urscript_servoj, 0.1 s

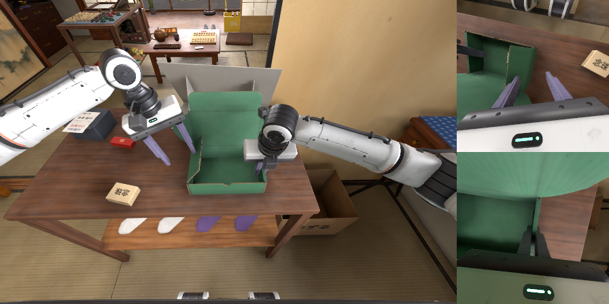R joints 63 30 -75 103 55 -91 67, 482 -104 783, 22 0 -97, 2 -100 1, 9. L joints 69 39 -64 98 82 -93 77, 481 143 867, 2 -21 -98, -38 90 -20, 70. Torso joints 312. Base. Head 0 50. Camera 147 0 1276, 64 0 -77, 0 -100 0
servoj([1.0980, 0.5158, -1.3142, 1.7983, 0.9637, -1.5879, 1.1766]) # right
rq_move(237) # right
servoj([1.1995, 0.6797, -1.1196, 1.7137, 1.4227, -1.6293, 1.3481]) # left
rq_move(115) # left
set_torso([0.312])
set_base([0.000, 0.000, 0.0000])
set_head([0.0003, 0.8725])

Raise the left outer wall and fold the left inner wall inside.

servoj([1.0988, 0.5129, -1.3128, 1.7947, 0.9645, -1.5900, 1.1828]) # right
rq_move(242) # right
servoj([1.2049, 0.6189, -1.1858, 1.7549, 1.3161, -1.6270, 1.3335]) # left
set_base([0.000, 0.000, -0.0003])
set_head([-0.0027, 0.8715])
